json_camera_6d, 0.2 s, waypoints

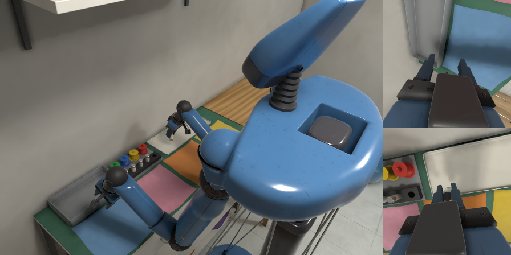R -115 34 1636, -35 58 73, 61 -45 65, 21. L -353 288 1207, -42 53 74, 67 73 -14, 60. Base. Camera 1113, 7 -80 -60
{"right": {"position": [-0.115, 0.034, 1.636], "rotation": [-0.707, -0.678, 0.202, 0.613, -0.446, 0.652], "gripper": 0.021}, "left": {"position": [-0.353, 0.288, 1.207], "rotation": [0.616, -0.437, 0.655, 0.669, 0.730, -0.142], "gripper": 0.060}, "base": [0.000, 0.000, 0.000]}

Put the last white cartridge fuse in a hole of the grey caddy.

{"right": {"position": [-0.138, 0.051, 1.610], "rotation": [-0.707, -0.678, 0.200, 0.612, -0.445, 0.654], "gripper": 0.015}, "left": {"position": [-0.353, 0.288, 1.207], "rotation": [0.616, -0.438, 0.655, 0.669, 0.730, -0.142], "gripper": 0.060}, "base": [0.000, 0.000, 0.000]}
